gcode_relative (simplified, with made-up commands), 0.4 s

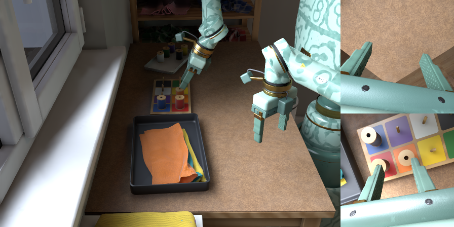R 505 -135 97, 43 -13 -89, -30 -95 -1, 45. L 359 243 127, -1 0 -100, -92 -40 1, 80. Base. Camera 761 990 715, -15 -83 -54, -98 20 -3

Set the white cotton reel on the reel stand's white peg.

T1 G91 G1 X1.4 Y-73.3 Z2.5 A-0.2 B0.3 C-6.3 S45.2
